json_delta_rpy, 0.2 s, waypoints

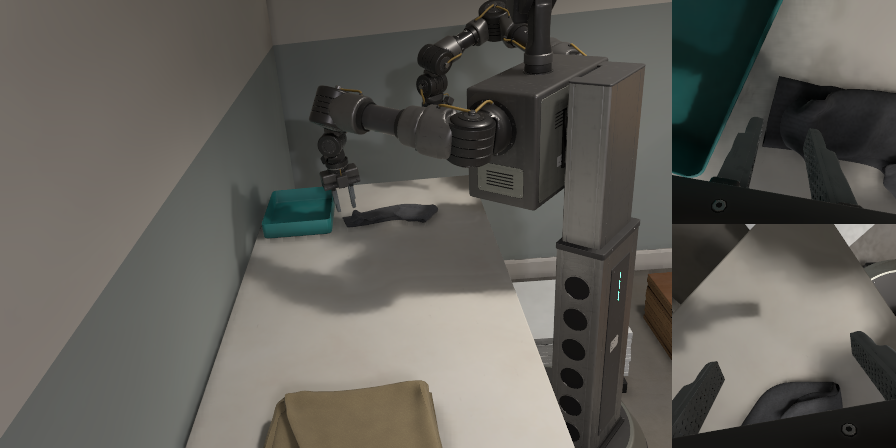R 505 -202 150, 0 0 -100, -98 -22 0, 110. L 607 127 58, -5 -7 -100, -56 -82 9, 37. Base. Camera -675 1388 867, 65 -62 -43, -72 -68 -11

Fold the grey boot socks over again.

{"right": {"position": {"x": 1.9, "y": -8.8, "z": 0.3}, "rotation": {"roll": -0.1, "pitch": 0.0, "yaw": 0.0}}, "left": {"position": {"x": 0.5, "y": -1.2, "z": -6.9}, "rotation": {"roll": 0.0, "pitch": -0.1, "yaw": 0.0}}, "base": {"forward": 0.2, "left": 0.0, "turn_left": 0.0}}
